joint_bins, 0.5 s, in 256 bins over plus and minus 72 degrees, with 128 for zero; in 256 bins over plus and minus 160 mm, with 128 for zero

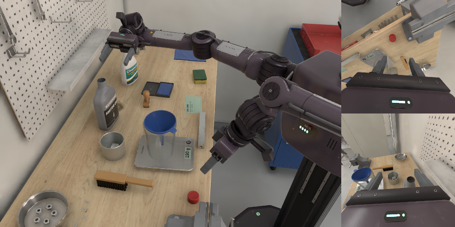R joints 99 84 -113 27 77 98 -20, 440 -675 1200, 76 55 -35, 59 -81 0, 90. L joints 123 7 -96 103 -65 11 118, 428 -135 1111, 30 -30 -91, 94 28 21, 62. Torso joints 729. Camera 833 223 1739, -45 -62 -64, -81 59 0

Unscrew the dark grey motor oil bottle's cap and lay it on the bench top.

done
